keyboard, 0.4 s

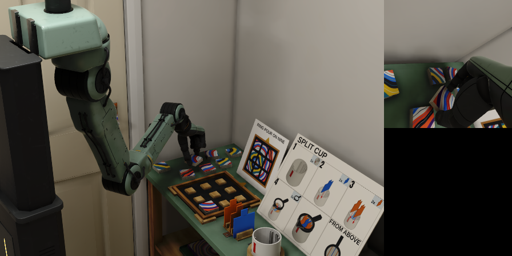R 12 1100 1973, 18 98 -8, 40 0 92, 29, tips 19 23 149, 19 88 150, 8 54 76, -13 51 67. Camera 1962, 0 44 90, 100 -1 0

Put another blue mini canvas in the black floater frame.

> d29 s25 e32 x15
